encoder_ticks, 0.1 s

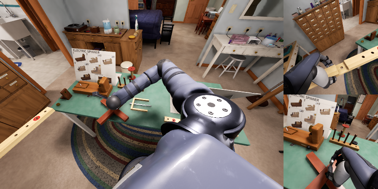R joints 73 41 -105 114 -154 87 -29, 537 -174 96, 35 24 -91, 55 -83 0, 0, tips 18 34 106, 19 55 108, 6 44 64, -10 42 58, -22 41 52. L joints 78 84 -76 129 56 -71 85, 480 341 267, 12 -22 -97, -87 -50 1, 29, tips 13 -23 124, 22 -67 125, 5 -68 125, -10 -43 56, -22 -42 51. Torso joints 747. Base. Head -44 50. Camera 106 -52 654, 46 -45 -77, -69 -72 0
2883,2510,857,3340,292,3042,1716,0,18,34,106,19,55,108,6,44,64,-10,42,58,-22,41,52,2930,3000,1186,3518,2689,1235,3019,29,13,-23,124,22,-67,125,5,-68,125,-10,-43,56,-22,-42,51,747,0,0,2048,1547,2617

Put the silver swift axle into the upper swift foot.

2866,2489,851,3319,276,3035,1727,0,18,37,104,19,51,106,6,44,64,-11,42,57,-21,41,52,2931,3001,1187,3519,2690,1235,3020,14,18,-67,104,20,-43,116,5,-48,116,-10,-44,55,-21,-42,51,747,0,0,2048,1549,2617
